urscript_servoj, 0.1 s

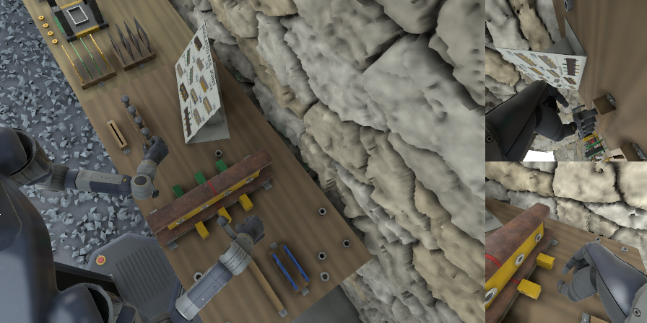R joints 51 27 -56 95 38 -68 17, 533 -163 149, -1 42 -91, 100 1 -1, 6, tips 16 29 123, 16 57 123, 6 44 73, -10 40 65, -21 40 59. L joints -89 -16 51 97 -59 -89 17, 410 298 111, -1 92 -40, -100 -1 0, 20, tips 15 -22 125, 15 -71 125, 6 -44 74, -10 -40 66, -21 -39 59. Torso joints 669. Base. Camera 321 -341 1286, 27 30 -91, 83 -55 7
servoj([0.8879, 0.4753, -0.9732, 1.6495, 0.6657, -1.1935, 0.3044]) # right
rq_move(239) # right
set_thumb([0.016, 0.029, 0.123]) # right
set_index([0.016, 0.057, 0.123]) # right
set_middle([0.006, 0.044, 0.073]) # right
set_ring([-0.010, 0.040, 0.065]) # right
set_little([-0.021, 0.040, 0.059]) # right
servoj([-1.5544, -0.2730, 0.8958, 1.6974, -1.0320, -1.5459, 0.2967]) # left
rq_move(202) # left
set_thumb([0.015, -0.022, 0.125]) # left
set_index([0.015, -0.071, 0.125]) # left
set_middle([0.006, -0.044, 0.074]) # left
set_ring([-0.010, -0.040, 0.066]) # left
set_little([-0.021, -0.039, 0.059]) # left
set_torso([0.669])
set_base([0.000, 0.000, 0.0000])

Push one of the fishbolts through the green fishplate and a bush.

servoj([0.7913, 0.5262, -0.9645, 1.5015, 0.7495, -1.0575, 0.3349]) # right
rq_move(255) # right
set_thumb([0.015, 0.033, 0.123]) # right
set_index([0.016, 0.059, 0.124]) # right
set_ring([-0.010, 0.040, 0.066]) # right
set_little([-0.022, 0.040, 0.058]) # right
servoj([-1.5608, -0.2922, 0.8861, 1.5589, -1.0956, -1.5122, 0.3846]) # left
rq_move(201) # left
set_base([0.000, 0.000, -0.0002])
